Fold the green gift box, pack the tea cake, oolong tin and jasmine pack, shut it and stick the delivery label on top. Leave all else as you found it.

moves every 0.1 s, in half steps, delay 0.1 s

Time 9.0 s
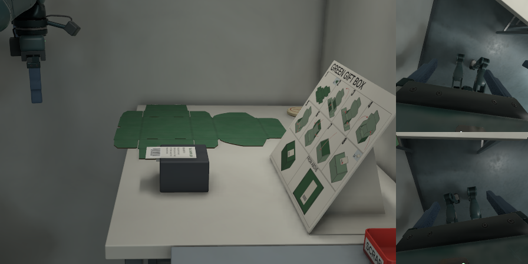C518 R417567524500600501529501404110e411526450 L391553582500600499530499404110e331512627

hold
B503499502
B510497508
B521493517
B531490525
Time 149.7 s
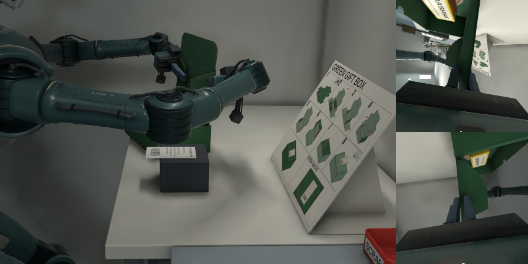C518 R515578587461535585409502458009e490566479 L498577620544528415589498545014e399568668

R514500471501520502503 L506502494504498502493
R515500470500520500512 L504502495503496501494
R516500468500520500500 L506502494503496501494
R515500466500522500510 L505502493503498501500
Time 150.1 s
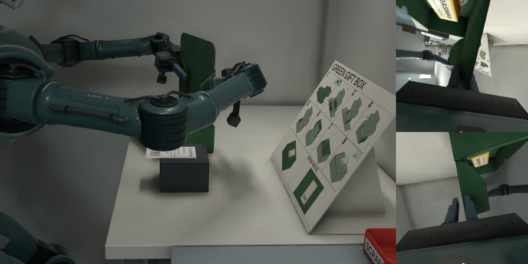C518 R518578581474535590404502472021e487566469 L498577619545529415589498546012e399568667

R515500466501520502500 L506502490
R516498463501520502521 L505502488
R521498456498526501500 L509502483
R523498448498530501523 L511502480
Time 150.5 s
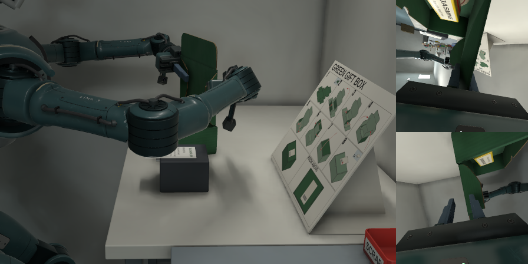C518 R521578573489534593401501488043e483565459 L500577616545529416589498546011e400568667

R521498451501528502500 L510502481
R516500463501522502500 L508502482
R508500482500512500500 L507502484
L506502490
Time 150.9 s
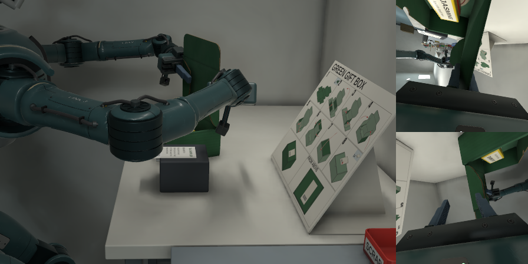C518 R525577564506534594400500507062e478564451 L502577612545529416589498546011e402568666

R500500500
hold
hold
R496504521500502500500e508488509
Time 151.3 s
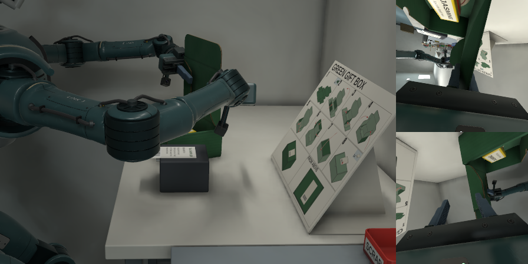C518 R525577564507534594400500507062e478563451 L502577612545529415589498546011e403568665

R489506541500504500500e514488520 Le503490501
R477506548500506500500e513488518
R471504542500506500500
R474500535500492500500
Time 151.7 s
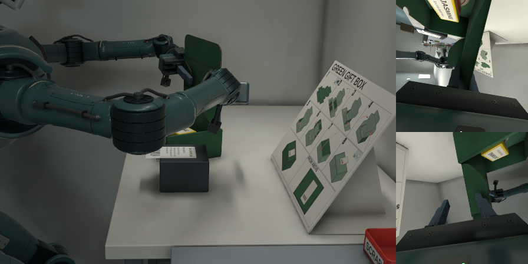C518 R521578573510534593401500511062e481560454 L502577612545529415589498546011e403567666

R481500531500474500500
R487502530500466500500
R487500530500464500500
R488500532500464500500
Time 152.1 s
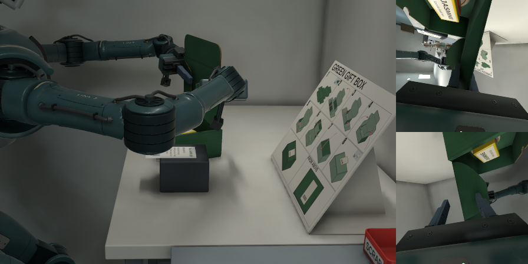C518 R518578579489534593401500488062e485565463 L502577612545529415589498546011e403567666

R489500534502466499496
R487500533501466497500
R485498534501468497486
R484498532501472497500
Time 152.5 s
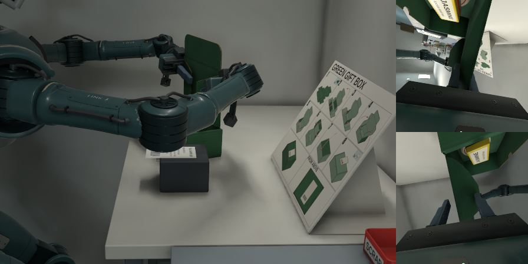C518 R514578586466534588407502463049e490567477 L502577612545529415589498546011e403567666

R482500529501480497485
R484500528500488500500
R487500526500496500481
R491500521
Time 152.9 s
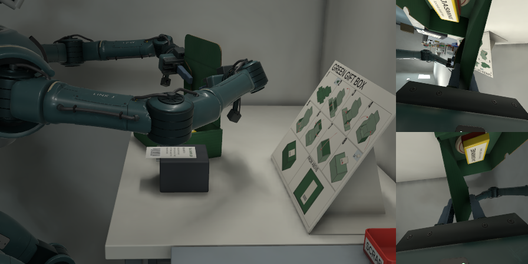C518 R511578592457534584411502454026e491568485 L502577612545529415589498546011e403567666

R496500514500500500481
R500500509
R500502507
hold
